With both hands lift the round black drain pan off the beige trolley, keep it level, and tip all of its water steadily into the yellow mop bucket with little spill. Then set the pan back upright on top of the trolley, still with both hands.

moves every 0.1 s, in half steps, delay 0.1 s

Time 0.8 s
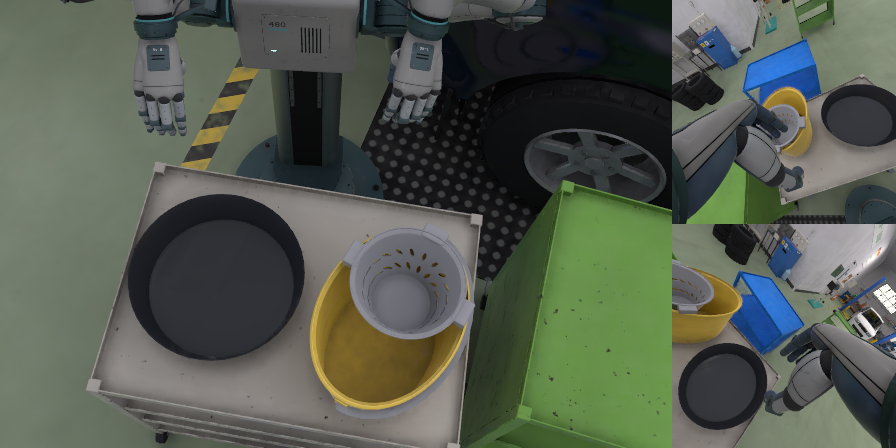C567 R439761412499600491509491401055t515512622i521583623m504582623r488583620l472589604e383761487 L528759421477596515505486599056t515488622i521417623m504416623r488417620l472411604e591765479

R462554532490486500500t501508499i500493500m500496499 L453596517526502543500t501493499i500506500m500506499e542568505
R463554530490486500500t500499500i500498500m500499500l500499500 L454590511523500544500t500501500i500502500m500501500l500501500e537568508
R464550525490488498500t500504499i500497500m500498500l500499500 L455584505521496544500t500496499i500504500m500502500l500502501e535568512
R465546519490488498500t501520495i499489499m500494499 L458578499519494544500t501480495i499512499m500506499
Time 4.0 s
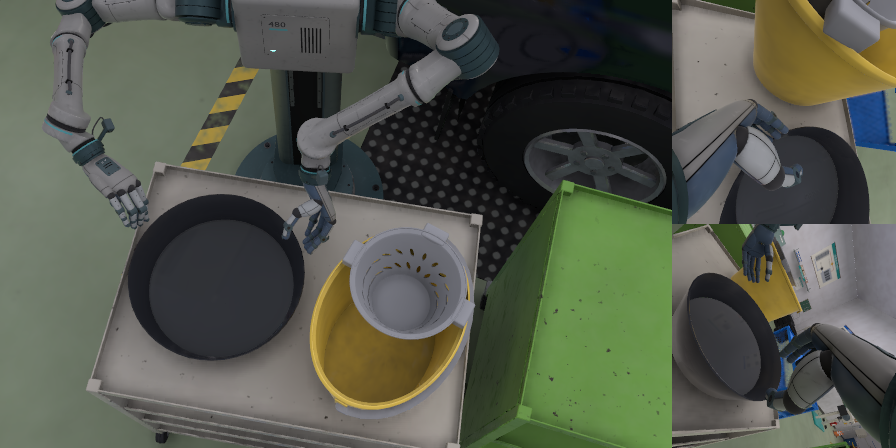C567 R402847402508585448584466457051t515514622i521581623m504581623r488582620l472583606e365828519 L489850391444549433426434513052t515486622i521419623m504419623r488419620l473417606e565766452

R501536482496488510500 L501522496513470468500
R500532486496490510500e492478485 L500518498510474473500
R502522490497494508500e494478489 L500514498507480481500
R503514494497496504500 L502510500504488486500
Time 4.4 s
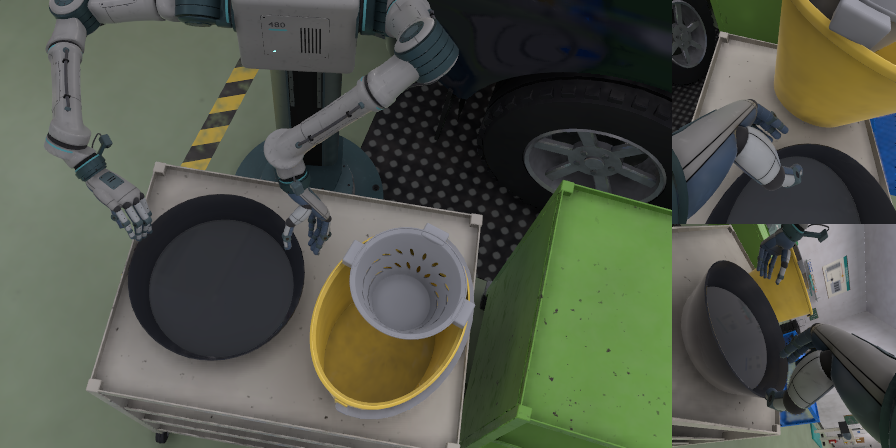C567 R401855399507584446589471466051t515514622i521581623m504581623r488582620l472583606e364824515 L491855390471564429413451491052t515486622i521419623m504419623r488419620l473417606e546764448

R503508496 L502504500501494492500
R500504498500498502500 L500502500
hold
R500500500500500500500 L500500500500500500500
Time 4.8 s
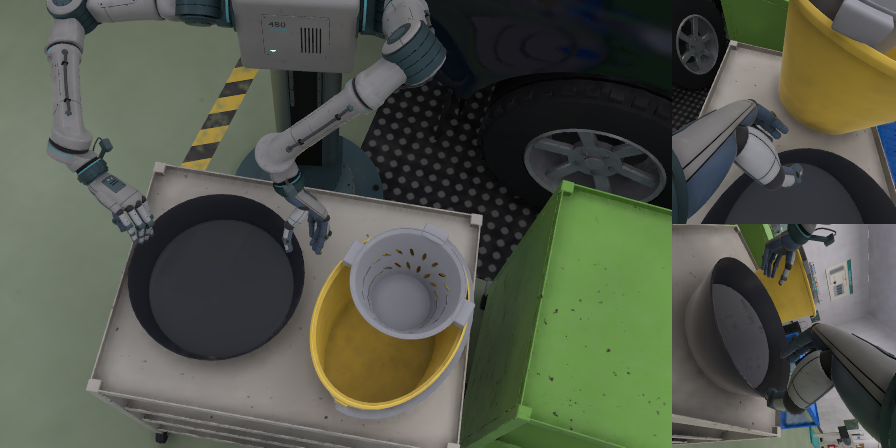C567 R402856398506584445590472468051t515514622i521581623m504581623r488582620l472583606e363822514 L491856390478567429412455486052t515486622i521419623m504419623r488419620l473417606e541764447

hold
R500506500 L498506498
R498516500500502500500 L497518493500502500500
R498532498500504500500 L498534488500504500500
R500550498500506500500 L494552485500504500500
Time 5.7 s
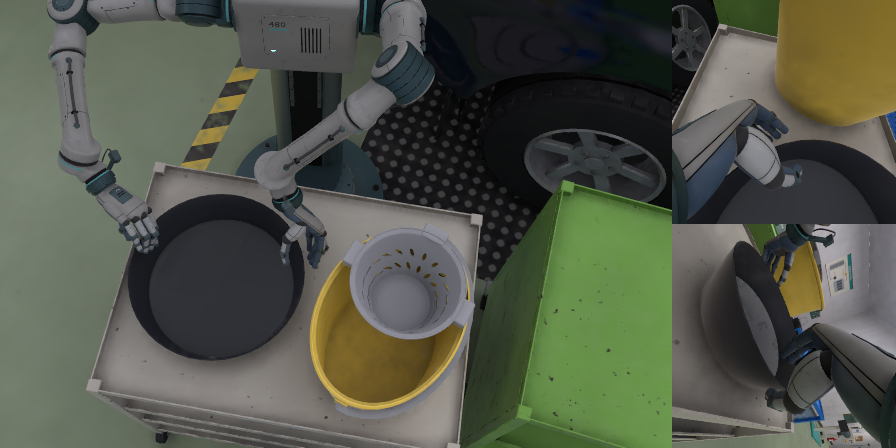C567 R402870397505584445589472465051t515514622i521581623m504581623r488582620l472583606e363822513 L489871386476567430411456489052t515486622i521419623m504419623r488419620l473417606e536774441

R509548495 L486560500
R507532497498502500500 L488542500
R506520499 L494522501
R504508501500500500500 L498508502
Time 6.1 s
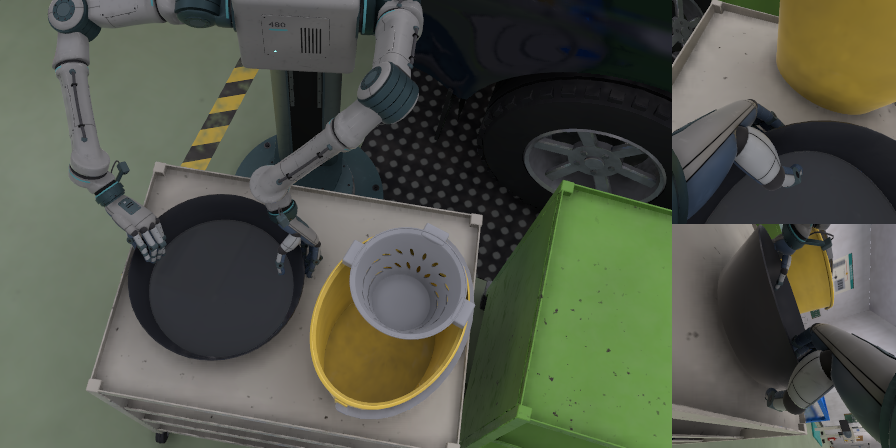C567 R404880396504583445589472464051t515514622i521581623m504581623r488582620l472583606e364825510 L486884386476567429411456489052t515486622i521419623m504419623r488419620l473417606e530783438

Lr500499500
Ll499499500
hold
Rt500505500i500495500m500495500r500495500l500502500 Lt500501500i500505500m500505500r499505500l499505501
hold
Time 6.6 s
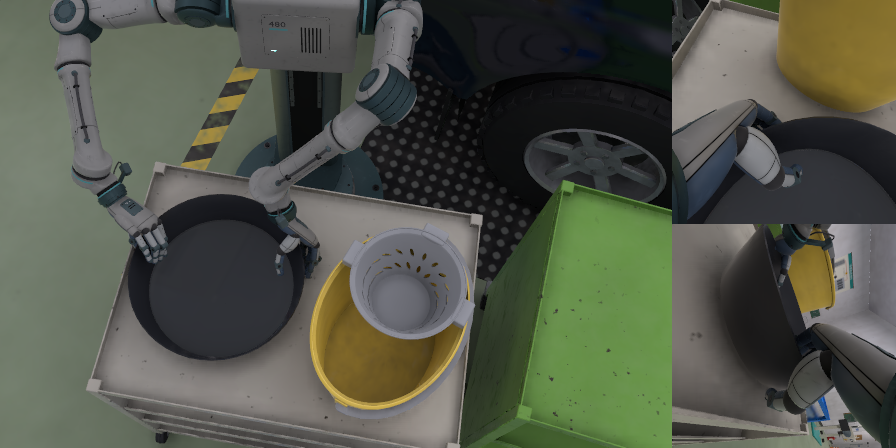C567 R404881396504583445589472464051t515514622i521581623m504581623r488582620l472583606e364825510 L486885386476567430411456489052t515486622i521419623m504419623r488419620l473417606e530784438

Rm500495500r500495500l500501500 Li500505500m500505500
Ri500494500m500495500r500495500l500497501 Li500505500m500505500r500506500l500503501
Rm500495500r500495500l500496501 Li500505500m500505500r500506500l500510501
Ri500494500m500495500r500495500l500496501 Li500506500m500505500r500506500
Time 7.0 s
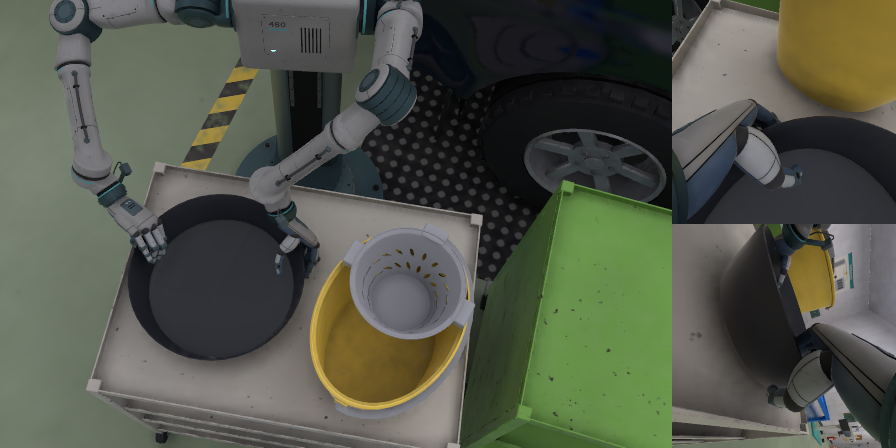C567 R404881396504583445589472464041t515519622i521575623m504575623r488576620l472584606e364825510 L486885386476567430411456489047t515487622i521425623m504425623r487425620l472423607e530784438

Rt500502500i500494500m500495500r500494500l500495501 Li500506500m500505500r500506500l500506500
Rt500504500i500494500m500495500r500494500 Li500506500m500505500r500506500
Rt500504500i500494500m500495500r500494500l500496501 Li500506500m500505500r500506500l500501500
Rt500505500i500494499m500495500r500494500l500494501 Li500506499m500505500r500506500l500505500
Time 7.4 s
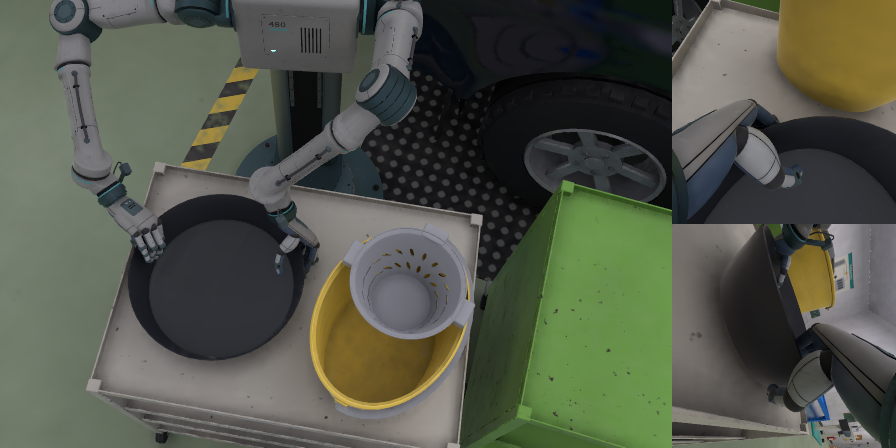C567 R404881396504583445589472464032t515520622i521567623m504569623r488569620l472579607e364825510 L486885386476567430411456489040t515487622i521432623m504431623r487433620l473431608e530784438

Rt500505500i500494499m500495500r500494500 Li500506499m500505500r500506500
Rt500505500i500495499m500495500r500494500l501495500 Li500505499m500505500r500506500l500505500
Rt500505500i500498500m500495500r500494500l501497500 Li500502500m500505500r500506500l500506500
Rt499505500m500495500r500494500l500497500 Lm500505500r500506500l500506500
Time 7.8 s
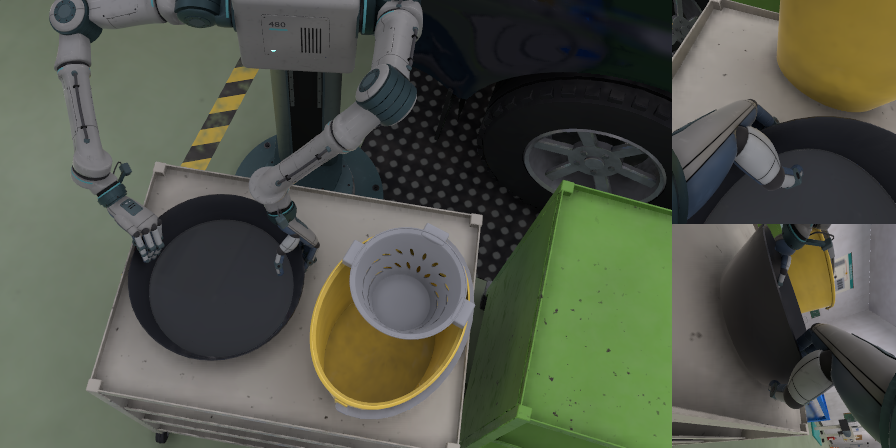C567 R404881396504583445589472464020t516526622i521560622m504563623r488562620l472573608e364825510 L486885386476567430411456489033t515487622i521439622m504437623r487440620l473436608e530784438

Rt499505500m500495500r500494500l500495500 Lm500505500r500506500l500507499
Rt500505500i500497499m500495500r500494500 Li500503499m500505500r500501499l500506499
Rt500505500i500496499m500495500r500495500l500495500 Li500504499m500505500l500505499
Rt500505500m500495500r500499499l500495500 Lm500500499l500501500
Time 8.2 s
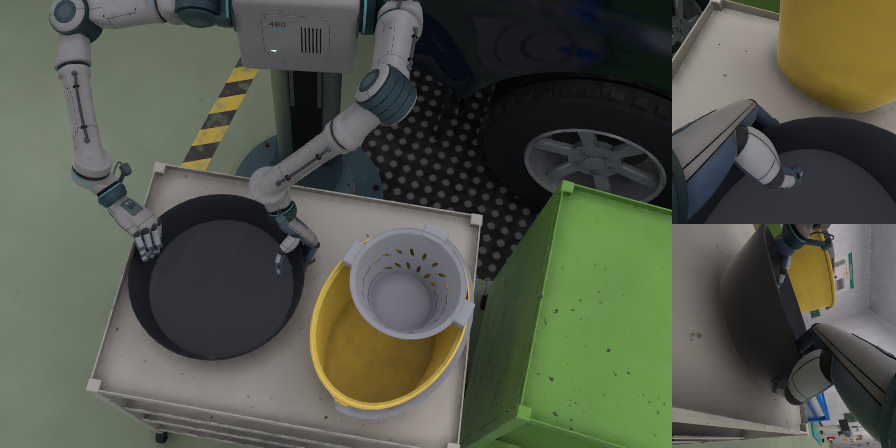C567 R405881396504583445589472464011t515532622i521559622m504557623r488555620l472568608e364825510 L486885386476567430411456489030t515487622i521440622m504442623r487444621l473444607e530784438

Rt500501500i500502501r500500499l500495500 Li500498500m500500499
Rl500495500 Lt500493499m500505498l500498500
Ri500502501l500495500 Lt502474494i499508497m500511496r501503499l500499500
Ri500496499l500495500 Lt504459485i499518493m501515493r501506498
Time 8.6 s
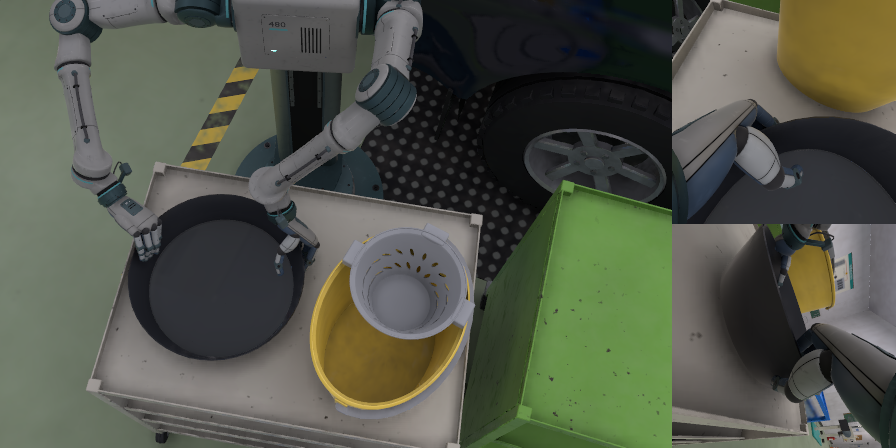C567 R404881396504583445589472464007t515533623i521559622m504552623r487555620l472562608e364825510 L486885386476567430411456489029t515486622i521441622m504442623r487443619l473445607e529784438

Rl500494499 Lt504461484i499520492m501518491r501508497
Ri500496499l500495499 Lt502475489i499520492m502520490r501509496l500501500
Ri500497499l500498500 Lt502480491i499523490m501524489l500506499
Ri500497499l501502500 Lm500524489
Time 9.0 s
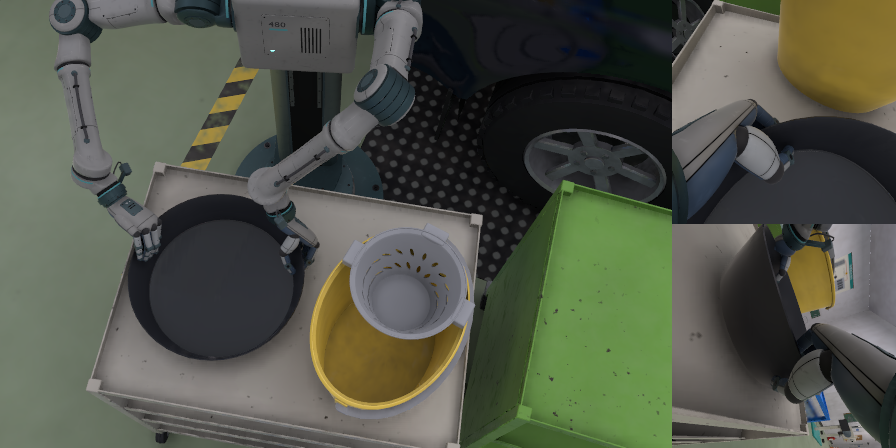C567 R405881396504583445589472464005t515533622i521555621m504552623r487555620l472556607e364825510 L486885386477568430410457488000t517461615i521446621m506445623r487446619l473444607e529784438

Rt501512496m500497498r500498499 Lt502479490
Rt503529487i499489496m501492496r501496499l501498500 Li499522489m502523487
Rt506542474i498481491m501487493r501494498l500498500 Li499522489m502524486r501507497l500499500
Rt507544471i498480490m501486492r501493497
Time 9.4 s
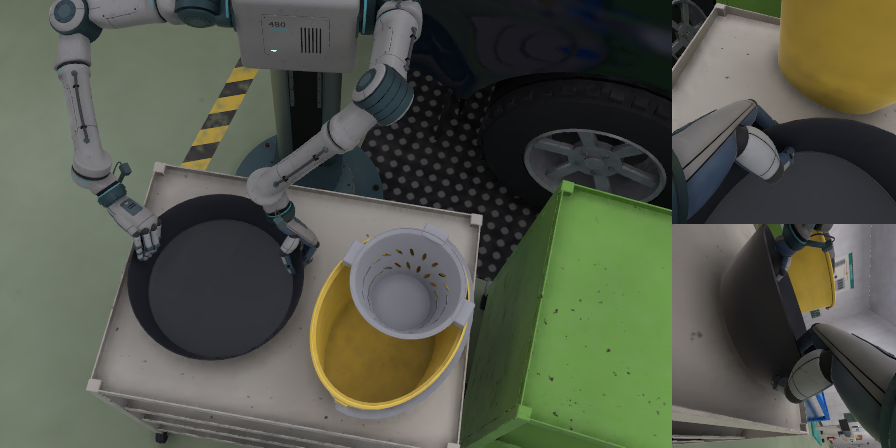C567 R404881396504583445589472464001t515535622i521551620m504551623r487555619l473557608e364825510 L486885386479568430410459487000t517462617i520447620m504447625r488447618l472450606e528784438

Rt507544471i498480490m501484492r501492497l500497499 Lt501479490i499521490r501505498l500501500
hold
hold
Rt507544470l501501500
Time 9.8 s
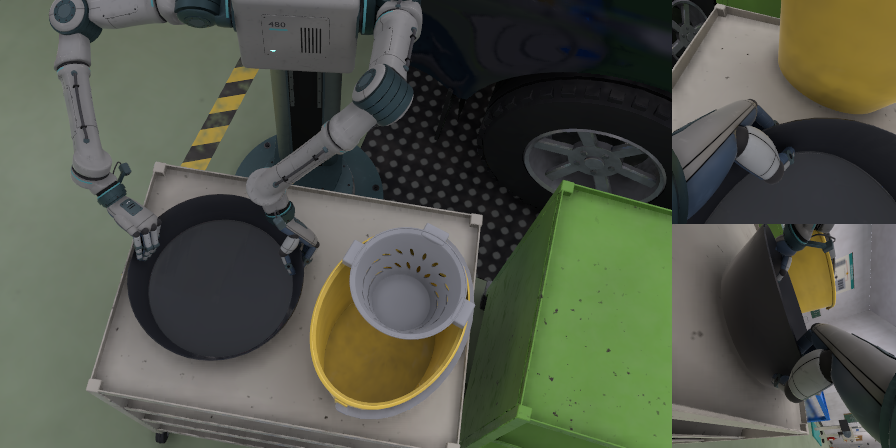C567 R404881397504583445589472464000t515536622i521550620m504550623r488554619l472556607e364825510 L486885386479569430410459487000t517462617i520448620m504447624r488448618l472450606e528784438

Rl501503500 Li499522489m502525484r501507497l500499500
R500498498 L498498500
R502494500496500499500 L498494500492504509500
R502486500492500499500l499502500 L498488500488504510500t500480491i499521489r500506498l500501500
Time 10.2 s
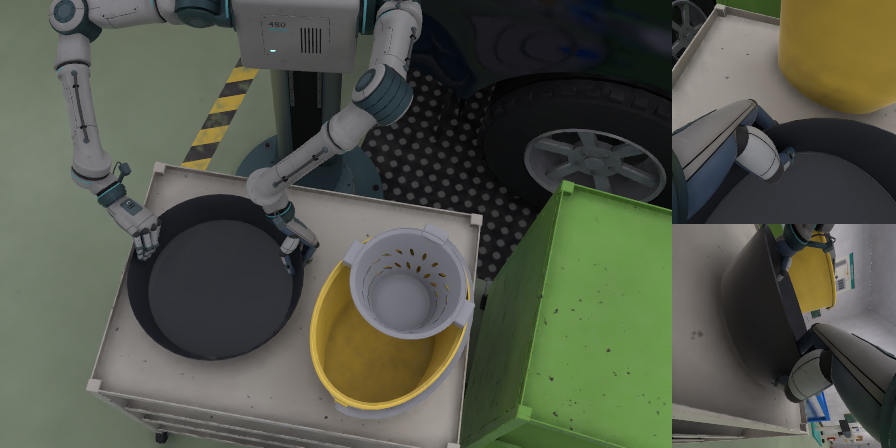C567 R404881396504583445589472465000t515536622i521550620m503550623r488554619l473558607e364825510 L486885386479569430410459487000t517462617i521448620m504447624r488448618l472449606e528784438

R502478500488500500500 L498478500482504509500
R502464502486500502500 L498462500480502509500
R503450505488502500500r501492497l500502500 L498448502482504509500
R504442503492502499500 L499436504r501507497
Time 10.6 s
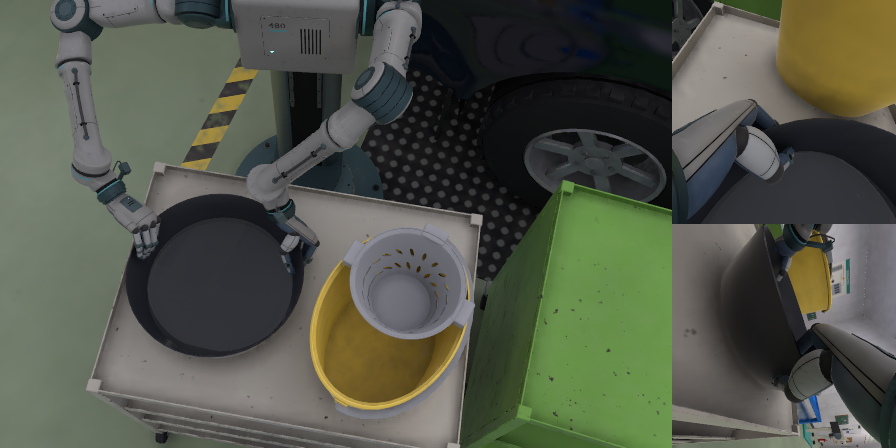C567 R404878396504579439590471467000t516536622i521550620m503550623r488554620l473560607e364826513 L486882386478563426410457490000t516462617i520448620m504448624r487448618l472450606e528782439

R504442501496500499500 L499434504
R502448500l500502501 L498446502495502507500t501481491m503526483
R502464502 L496462499
R502476500 L498474502
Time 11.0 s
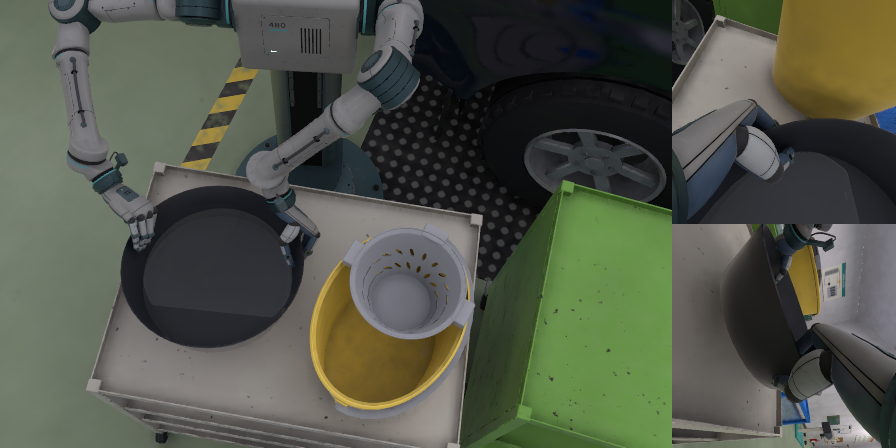C567 R404867396503577436590470468000t515536622i521550620m503550623r487553620l473562607e364823515 L487871386478560423411456492000t516462617i520448620m504448624r487448619l472450606e530775441

Rm502485491l500496499 L498484502t500481492r502508497
Rl500494499
hold
Rl500501500 Lm503527482r501509496
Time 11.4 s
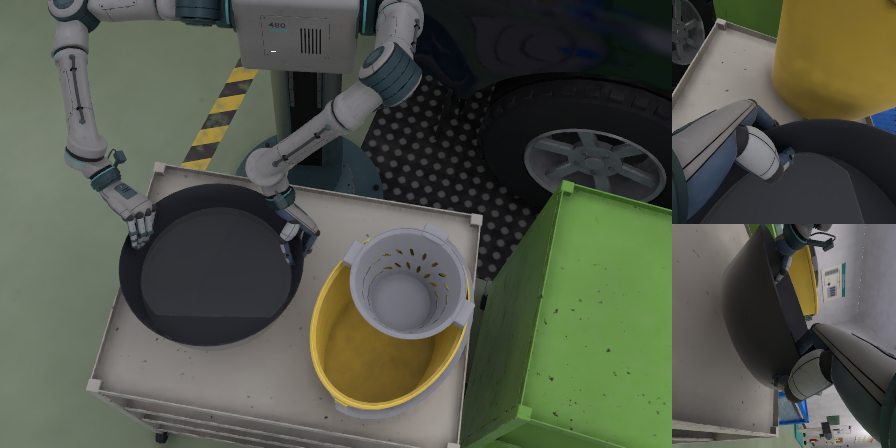C567 R404865396503577436590470468000t516536622i521550620m504550623r487553620l473559607e364823516 L487869386478560423411456492000t516463618i520449620m503448624r488449619l472450606e531773442

R504488503 L498486502499504506500
R504482503502500498500 L498478502501504506500
R504470501504500499500 L498464502503504507500
R504456501507502497500 L496452501503504507500
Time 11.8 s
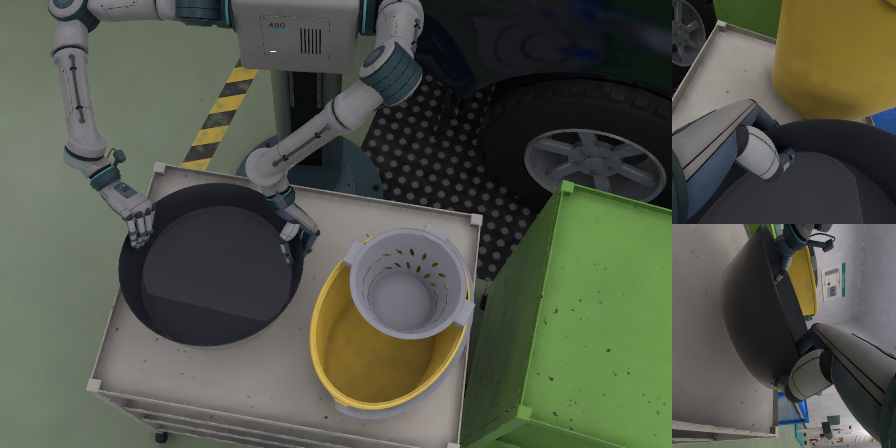C567 R404864396503578437590470468000t516536622i521550620m504550623r487553620l473560607e363822516 L487868386478561424410456491000t516463618i520449620m504448624r487449619l472450606e531773442

R504440503507500497500 L496438499503504507500
R504424503504500499500 L498422500503504507500
R504410501504500499500 L498408502503504507500
R504402501506500499500 L498396502503502507500i499520490m503527481
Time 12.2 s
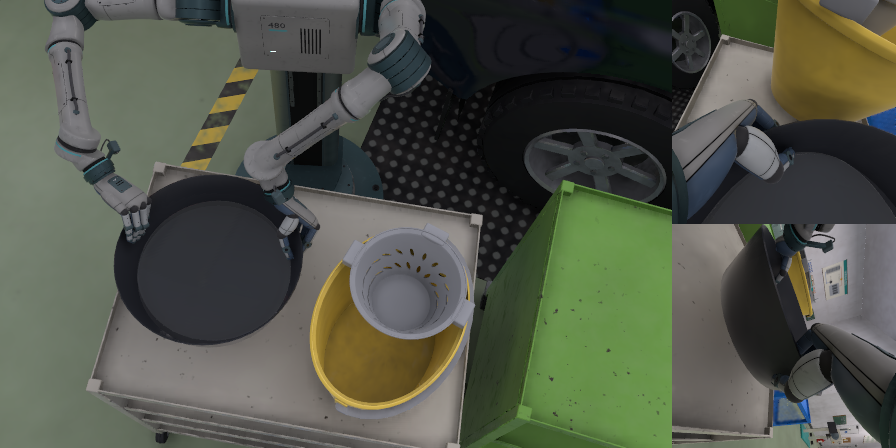C567 R404853396504580440589471466000t516536622i521550620m504550623r487553620l473560607e363819515 L487857386478564427410457489000t515463618i520449620m504448624r487449619l472450606e535767446

R504396503 L496390499
R504394503 L496390499
R508394501500500498500 L500390498
R512394500t506544471r501492496 L505390497
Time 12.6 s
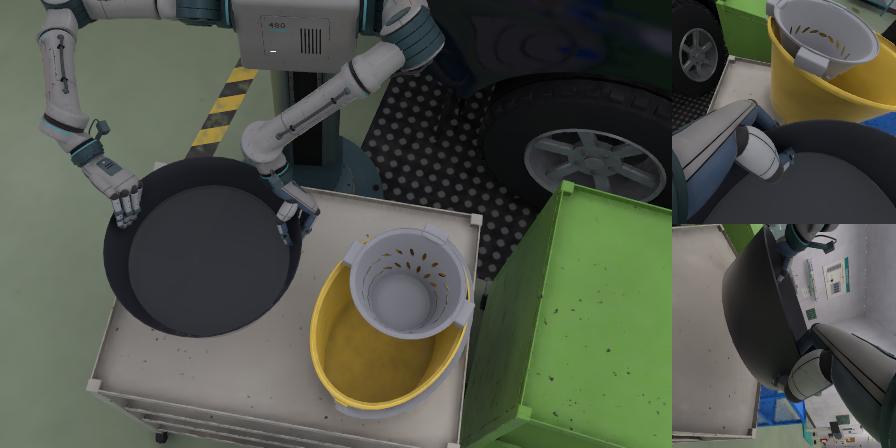C567 R404833396504582443589472465000t516536622i521550620m504550623r488553620l473560607e362814512 L487837386478567429410458488000t515463618i521449620m504448624r487449619l472450606e540758453

R521396495 L513392492
R532400487 L525394486t501480491m503528480r502509496
R550410480 L540406478
R565424472 L557420471
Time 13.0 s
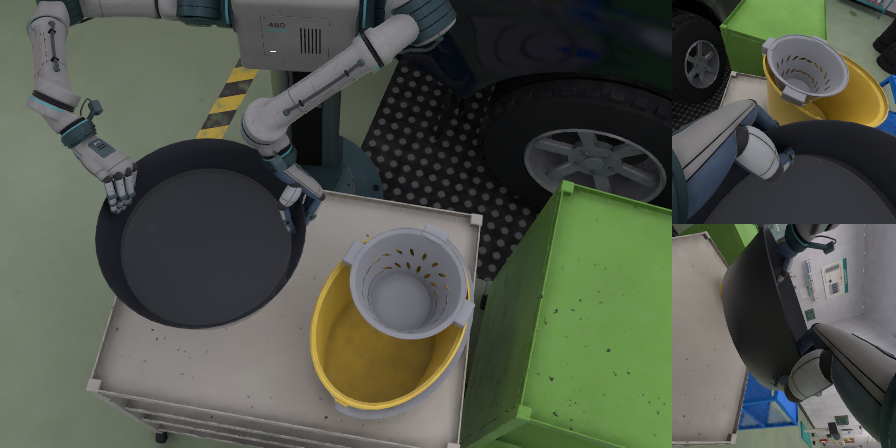C567 R407812394504582444589472465000t516536622i521550619m504550623r487553619l473560607e362804506 L490816384478567429410458488000t515463618i521449620m504448624r487449619l472450606e545751460

R579442464 L571440465
R588462457498498498500 L579460462497500506500
R591480454 L583476461i498519490r503510495
R592490454498498498500 L584484459495500507500
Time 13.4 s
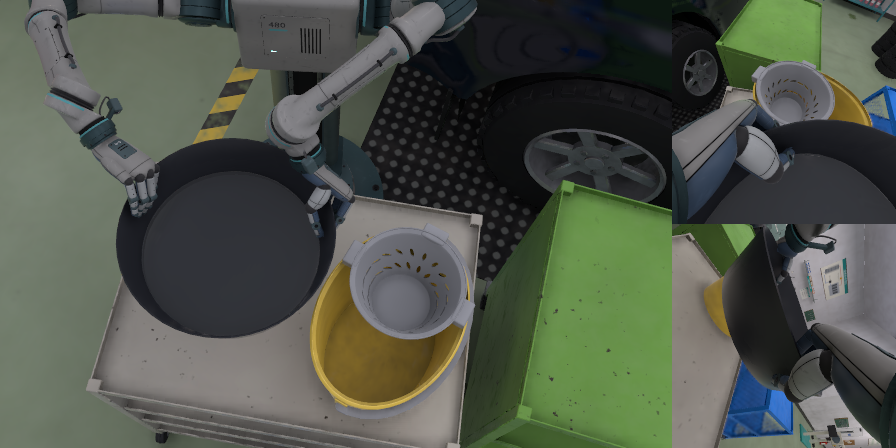C567 R422801386504583444590472466000t516535622i521550619m504550623r487553619l473560607e365788496 L505805376479567429410458487000t515463618i521449620m504448624r486449619l472450606e554750463

R592492456 L583488461e549514508
R592492456498498498500 L583486461493500505500e545514507
R592492454 L583484463493500505500e544516505
R592492454498498498500 L583488463495500507500e542518503
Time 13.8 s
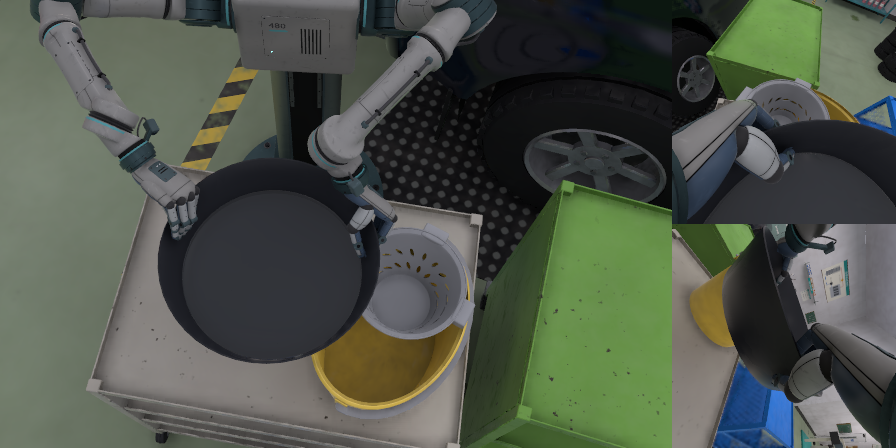C567 R440801375505583444590472467000t516535622i521550619m504550623r487553619l473560607e374776483 L524804367480567429410458486000t516463618i521449620m504448624r488449619l472450606e562753464

R592492454498496498500 L583488461495498507500
R592490454 L583488461
R592492456496498497500 L581488462493500505500t501480491m503529478r502511494l499499500
R594490456496498497500 L583486463i498518491m503529479r501510495l501500500
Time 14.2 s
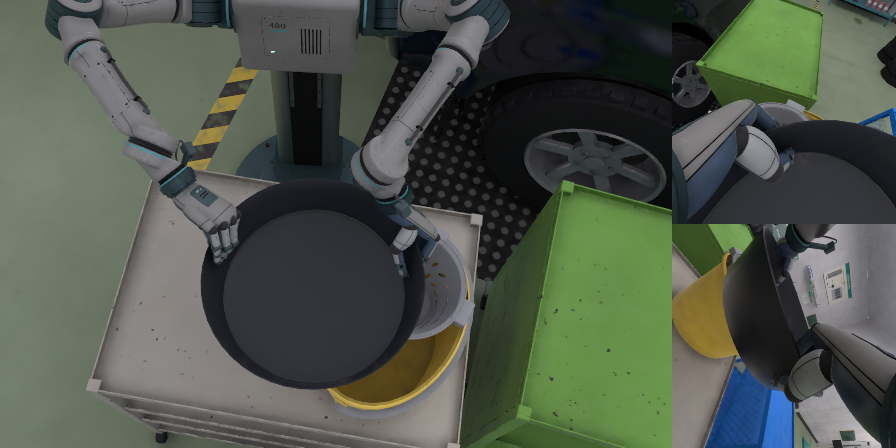C567 R459801364506583444591473469000t516535622i521550619m504549623r487553619l473560607e387770469 L542805358481567429411458484000t516463618i521449620m504448624r488449619l472450606e569757463

R592490456498498498500 L583484463495500507500
R592490458498498498500 L581486462495500507500
R588492459 L577488462493500505500
R583492463 L571486465
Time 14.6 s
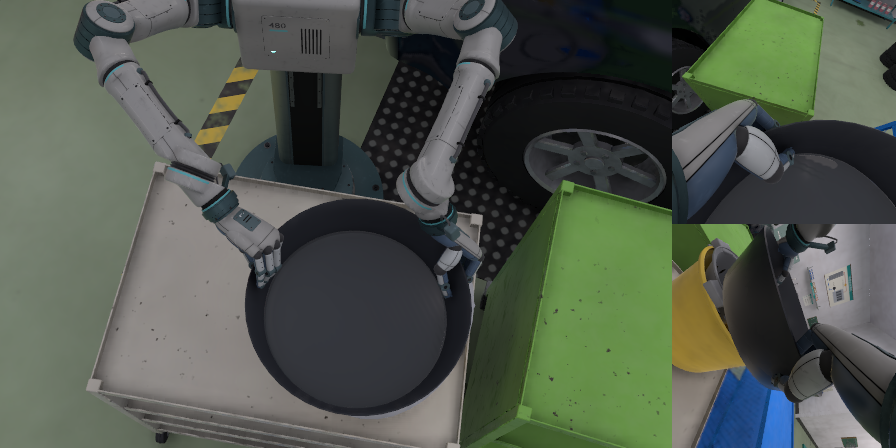C567 R478801354506583444592473470000t516535622i521550619m504549623r487552619l473560607e403768457 L561805348482568428411458482000t516463618i521449620m504448624r486449619l473450606e573762461

R572490471497498495500 L559486471
R558488479t505544471i498482491m501485491 L546482477493500507500
R543486485492500497500 L531480483489500506500
R530482489490500498500 L516474486485502506500
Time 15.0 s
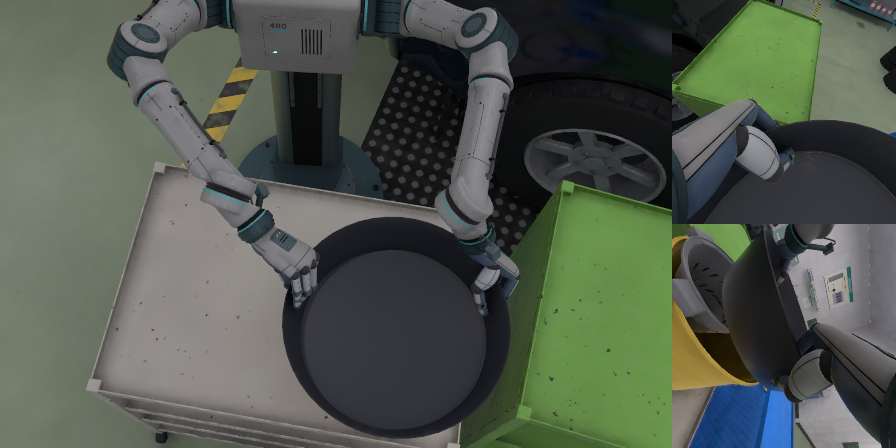C567 R492801346508583444592472471000t516535622i521550619m504549623r487553619l473560607e418771449 L576805341483567428411458482000t515463618i521449620m504448624r486449619l473450606e573767457

R518480491486500498500 L506474489481502507500
R510478489484500497500 L496472485479502507500
R505478485482500499500 L491472480477502506500
R504476476478500498500 L490472472477502506500
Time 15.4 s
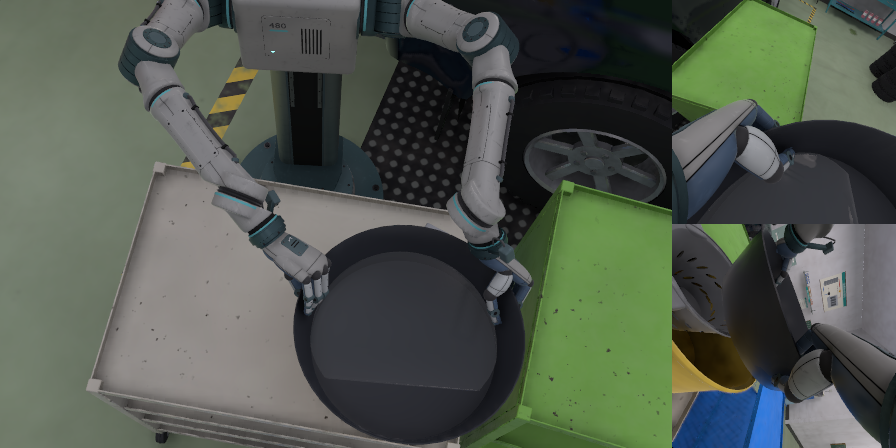C567 R496798342507578437592470474000t515535622i521550619m505549623r487553619l473560607e422772448 L580802337483560422411456486000t516463618i521449620m504449624r486449619l473450606e575769456

R503476468476500498500 L491472466475504506500
R504478464476500498500 L490472462474504508500
R504476464476500498500 L490472462474502508500t502477490i498521489r503511495l499500500
R505474468476500498500 L490472464475502506500t503471487i498524486
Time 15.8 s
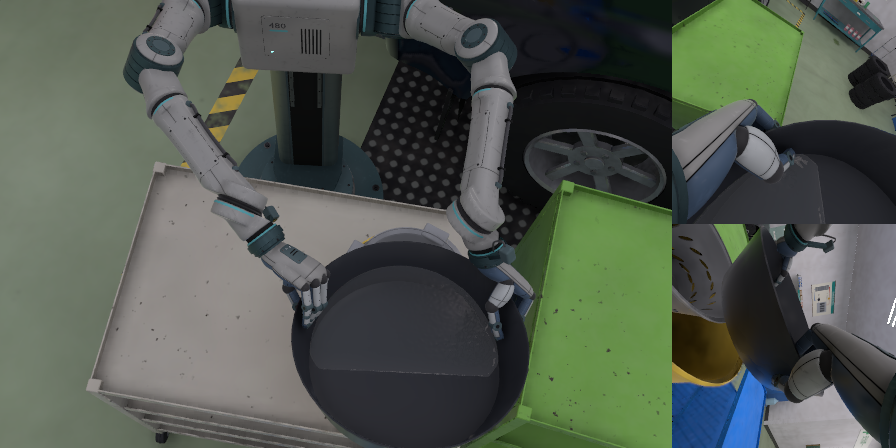C567 R495795333507567426592467479000t515535622i521549619m505549623r487552619l473560607e424776446 L579798328481547414412453494000t515464618i521450620m504449624r486450619l473450606e574771454

R504476476478500498500 L489472470475504504500
R505476485478500498500 L489472480477504504500
R505476495480500499500 L489472490479502505500
R506480503482500497500 L492476501481502505500r504512494
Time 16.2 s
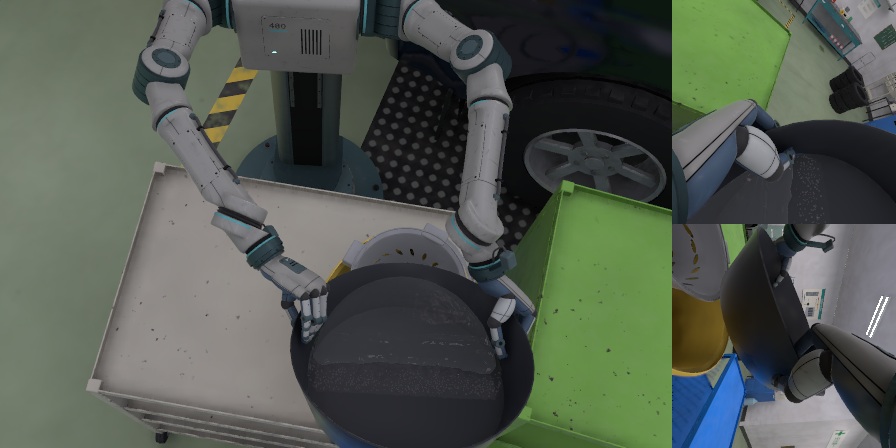C567 R495792326506554416592465484000t515535622i521549619m505549623r487552619l473560607e426780443 L579795320481532407412452501000t515463619i521450620m504449624r486450619l472450606e572774451

R505482509486500498500 L491478507485504506500
R504484511488500498500 L491480509487504504500
R504484511490498498500 L491480509489504504500
R505488509494498497500
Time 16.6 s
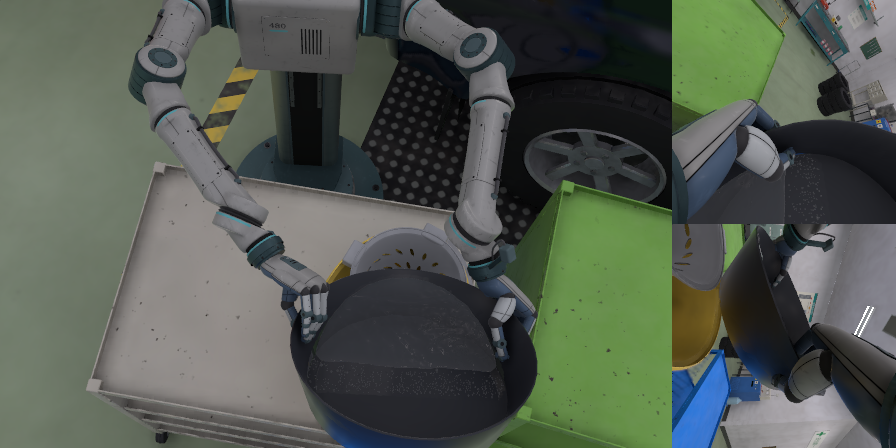C567 R495789326506545411592464488000t515535622i521549619m505549623r487553619l473560607e424780444 L579792319481522404413452506000t516463619i521450620m504449624r489450619l472450606e574774452

R505488509496500497500 L491484507495504503500
hold
hold
hold
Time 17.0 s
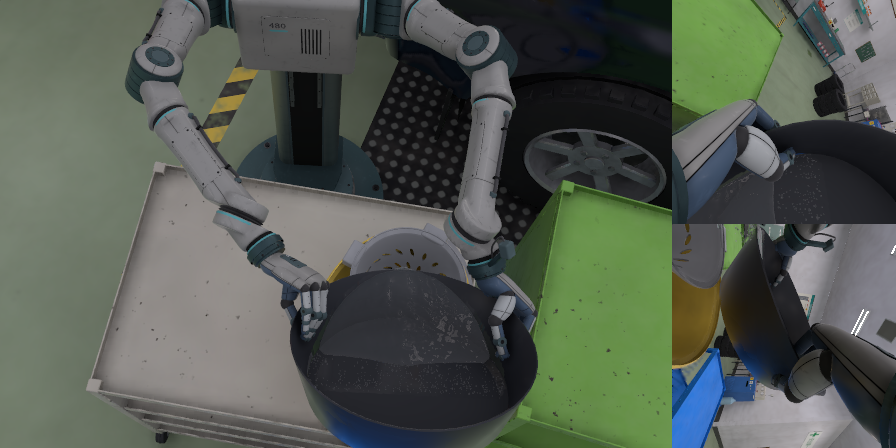C567 R495789326506542409593464489000t515535622i521549619m505549623r487552619l473560607e423780444 L579792320481519404413452508000t516463619i521450619m504449624r489450619l472450606e575774453

L491488505i498523487m503528480
hold
hold
hold
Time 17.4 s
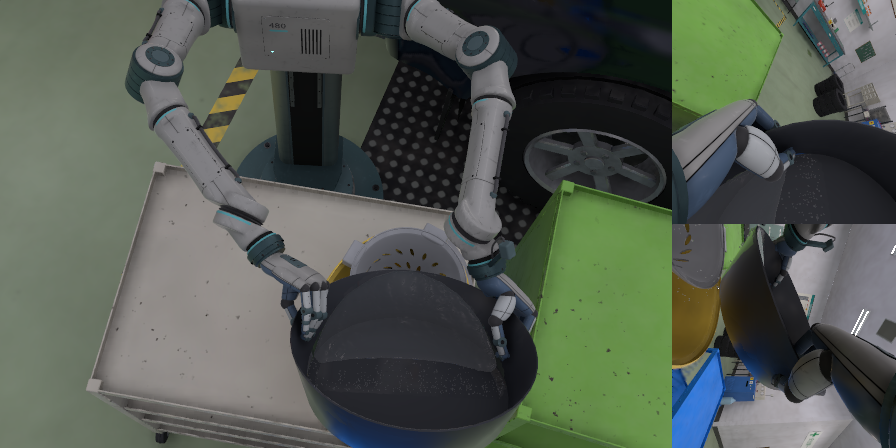C567 R495789326506542409593464489000t515535622i521549619m505549623r487552619l473560607e423780444 L579792320481518404413452508000t516463619i521450620m504449624r489450619l472450606e575774453

R505488507498498498500i498484492r501493497 L491486507497504504500
R505488509496498497500 L491486507495504503500
R505488509494500497500 L491484507493504503500
R507486509 L493484507493504503500
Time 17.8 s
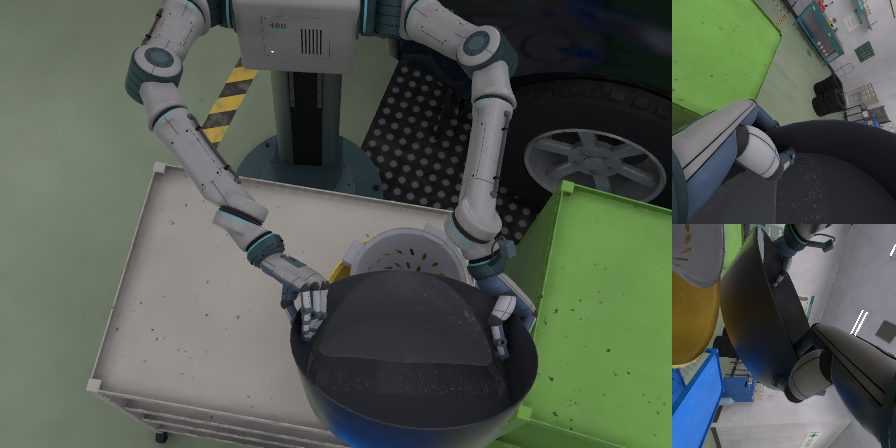C567 R495789326506541409593464490000t515535622i521549619m505549623r487552619l473560607e422780444 L579792320481517403413452509000t516463619i521450620m504449624r489450619l472450606e575774453

R507486509496500497500 L493486507493502503500
R507488509496498497500 L493486507
R505488509496498497500 L491486507495504503500
R505488509496500497500 L491484507495504503500
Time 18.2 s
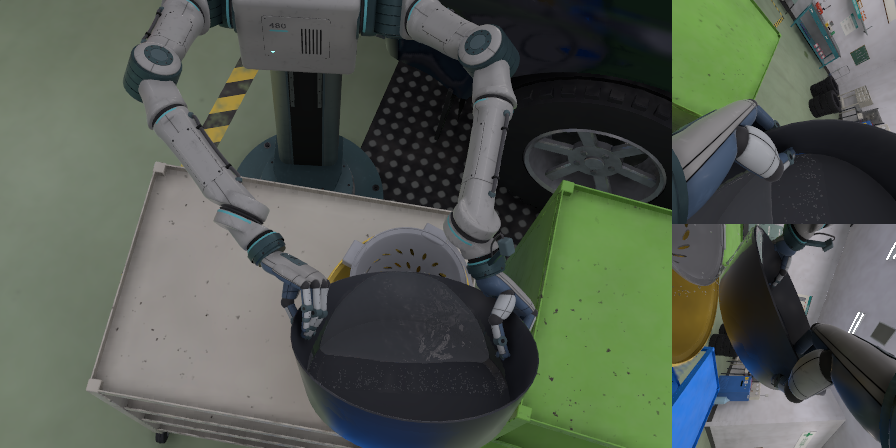C567 R495788326506538408593463491000t515535622i522549619m505549623r487553619l473560607e422780444 L579791320481514403413452510000t516463619i521450620m504449624r489450619l472450606e576774454

R505486509496500497500 L491484507495504503500
R507488509496498497500 L493486507495504503500
R505490507 L491486507495504503500
R503490507496500497500 L491486507496504501500
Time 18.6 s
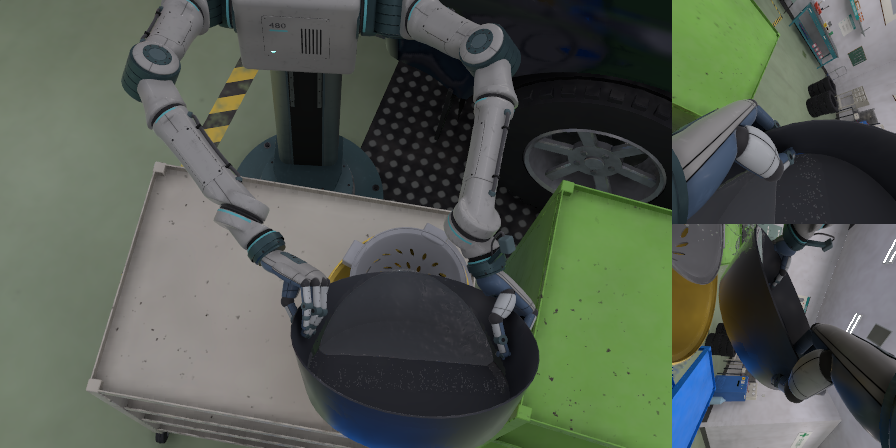C567 R495788327506535407593463492000t515535622i522549619m505549623r487553619l473560607e421779444 L579790320481511403413452512000t516463619i521450620m504449624r489450619l472450606e577774454

L491486507495504503500
R505486509496500497500 L491484507495504503500
L491484507495504503500
R505488507496498497500 L491486505495504503500
